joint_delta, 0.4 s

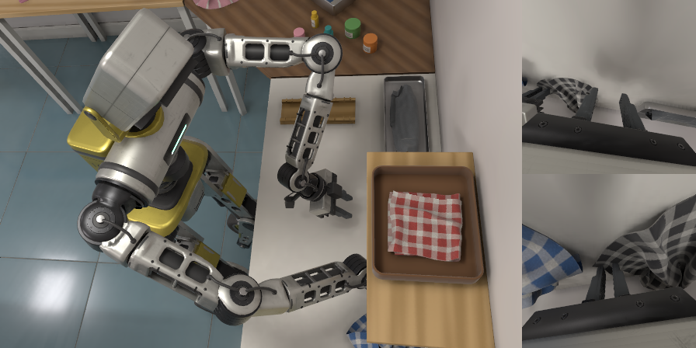R joints 69 11 -104 50 54 -33 -131, 649 -62 17, 59 17 -79, -28 96 0, 14. L joints 89 17 -128 110 39 -73 -53, 445 93 64, 57 14 -81, -24 97 0, 40. Torso joints 447. Base. Camera 592 -376 1222, -30 38 -88, 92 34 -17

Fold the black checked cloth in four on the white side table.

R498497499494502504496497 L500500500499500501499500 B500500500
